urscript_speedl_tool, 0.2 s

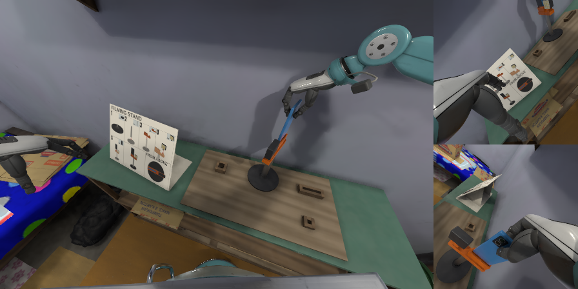R 246 271 398, 0 100 1, -78 0 63, 4, tips 16 36 124, 22 56 125, 4 56 125. L -413 319 209, 1 100 0, -46 0 -89, 96, tips 15 12 123, 21 -106 124, 4 -106 125. Base. Camera 641, 0 73 69, 100 0 0

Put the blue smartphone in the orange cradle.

speedl(in_tool([-0.002, -0.001, 0.025, 0.00, 0.00, 0.00]), a=5) # right
rq_move(255) # right
set_thumb([0.000, 0.000, 0.000]) # right
set_index([0.000, 0.000, 0.000]) # right
set_middle([0.000, 0.000, 0.000]) # right
speedl(in_tool([0.000, 0.000, 0.000, 0.00, 0.00, 0.00]), a=5) # left
rq_move(0) # left
set_thumb([0.000, 0.000, 0.000]) # left
set_index([0.000, 0.000, 0.000]) # left
set_middle([0.000, 0.000, 0.000]) # left
set_base([0.000, 0.000, 0.00])
